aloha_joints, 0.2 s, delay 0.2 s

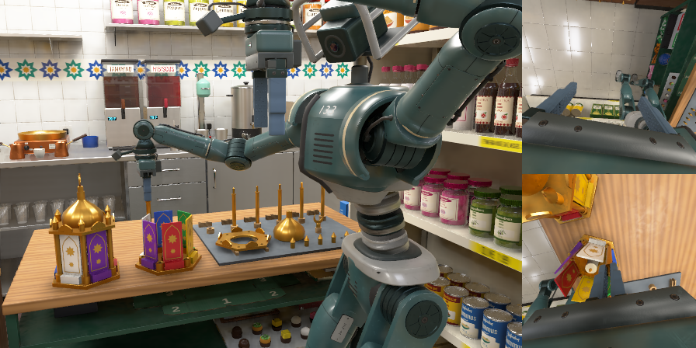R joints 56 44 -29 67 52 -109 -7, 537 -440 198, 0 0 -100, 17 -99 0, 7. L joints 9 125 19 109 133 -102 28, 305 359 484, 0 0 -100, 0 -100 0, 110. Torso joints 440. Base. Camera 429 1016 538, -17 -97 -19, -99 17 -1
[0.155, 2.173, 0.339, 1.910, 2.320, -1.779, 0.481, 1.00, 0.971, 0.770, -0.510, 1.164, 0.909, -1.903, -0.119, 0.06, 0.440, 0.000, 0.000, 0.000]

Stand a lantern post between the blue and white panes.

[0.156, 2.173, 0.339, 1.910, 2.320, -1.779, 0.481, 1.00, 0.930, 0.790, -0.525, 1.207, 0.938, -1.876, -0.087, 0.00, 0.440, 0.000, 0.000, 0.000]
